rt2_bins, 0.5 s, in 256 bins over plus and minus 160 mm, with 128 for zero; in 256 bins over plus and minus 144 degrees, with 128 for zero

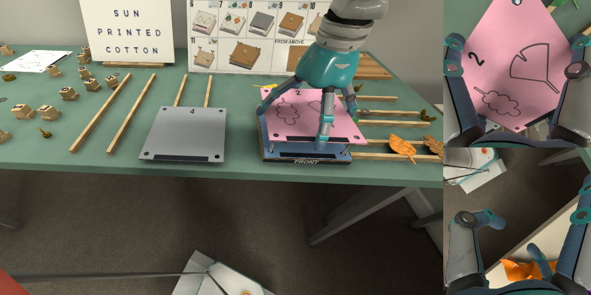R 293 -342 928, 0 0 -100, 32 -95 0, 46, tips 0 -29 111, 97 0 108, 0 30 111, -95 0 110. L 458 2 853, 0 0 -100, 39 -92 0, 126, tips 0 85 116, 85 0 115, 0 -85 115, -85 0 115. Base. Head 25 50. Camera 146 33 1075, 58 27 -77, 42 -91 0

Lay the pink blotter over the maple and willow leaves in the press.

0 128 128 128 128 128 128 162 128 128 128 128 128 128 128 128 128 128 128 128 128 128 124 128 128 128 0 128 128 128 128 128 128 128 128 128 128 128 128 128 128 128 128 128
